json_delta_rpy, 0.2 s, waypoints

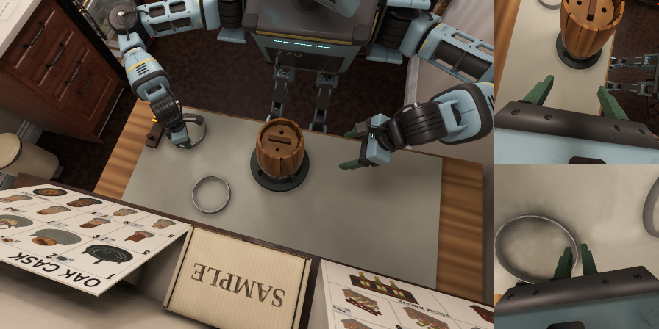R 460 -349 44, 8 6 -99, 84 53 10, 18. L 456 182 241, -1 -49 -87, -100 1 1, 84. Base. Camera 790 72 929, -31 -19 -93, -27 96 -11

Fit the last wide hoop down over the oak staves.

{"right": {"position": {"x": 1.2, "y": 0.3, "z": -13.3}}, "left": {"position": {"x": -0.1, "y": 0.4, "z": 0.1}}, "base": {"forward": 0.1, "left": 0.0, "turn_left": 0.0}}
